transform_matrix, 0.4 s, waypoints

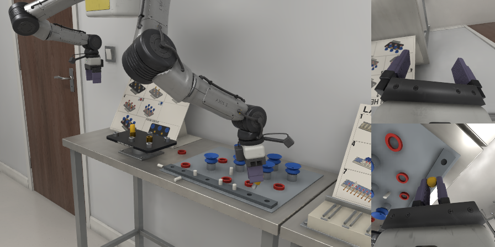R 187 -516 73, 14 -8 -99, -51 -86 0, 18. L 24 475 231, 0 0 -100, 0 100 0, 94. Base. Camera -477 -1253 489, 49 83 -26, 86 -50 1
right matrix: 0.849 -0.508 0.144 0.187 -0.502 -0.861 -0.081 -0.516 0.165 -0.003 -0.986 0.073; gripper: 0.018
left matrix: -1.000 0.000 -0.001 0.024 0.000 1.000 0.000 0.475 0.001 0.000 -1.000 0.231; gripper: 0.094
base: 0.000 0.000 0.000

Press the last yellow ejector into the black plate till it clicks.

right matrix: 0.912 -0.025 0.410 0.205 -0.026 -1.000 -0.002 -0.511 0.410 -0.009 -0.912 0.073; gripper: 0.000
